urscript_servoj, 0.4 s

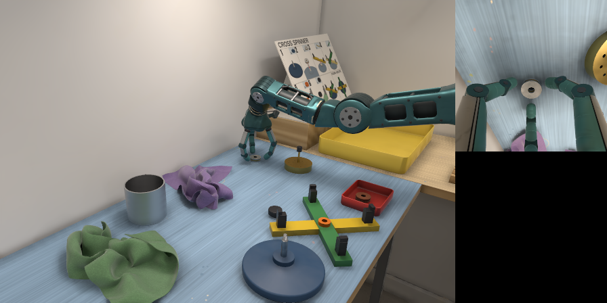R joints -2 66 36 -28 -74 -135, 722 -29 23, 0 0 -100, -74 68 0, 55, tips 0 -36 153, 31 18 152, -31 18 153. Torso joints 549. Camera 166 890 487, 54 -74 -39, -81 -59 0
servoj([-0.0315, 1.1603, 0.6350, -0.4870, -1.2887, -2.3515])
rq_move(159)
set_thumb([0.000, -0.036, 0.153])
set_index([0.031, 0.018, 0.152])
set_middle([-0.031, 0.018, 0.153])
set_torso([0.549])

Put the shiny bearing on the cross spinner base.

servoj([-0.0317, 1.1530, 0.6197, -0.4879, -1.2675, -2.3449])
rq_move(158)
set_middle([-0.032, 0.018, 0.153])
